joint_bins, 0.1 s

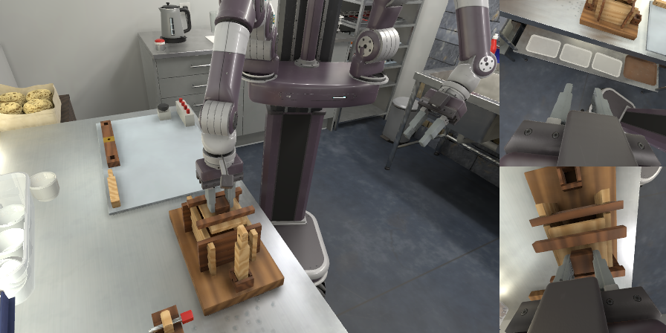R joints 14 58 -6 89 0 39 144, 526 -306 165, 0 0 -100, -37 93 0, 35. L joints 29 2 45 105 61 50 -141, 396 205 273, 31 -59 -75, -89 -46 0, 36. Torso joints 797. Base. Camera 1088 -285 673, -81 7 -58, 5 100 4

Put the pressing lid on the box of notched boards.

128 131 128 126 127 130 128 1 128 128 128 128 128 128 128 97 128 128 128 128
